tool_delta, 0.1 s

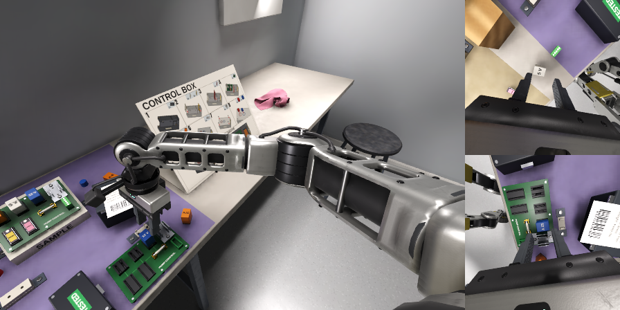R -197 442 276, -12 98 -12, -82 -3 57, 37. L -433 438 -23, 3 98 21, 99 0 -14, 43. Base. Head -24 40. Camera 1343, 0 64 77, 100 0 0

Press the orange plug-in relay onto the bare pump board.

R460489489498489471500 L500500500 B500500500 E500500
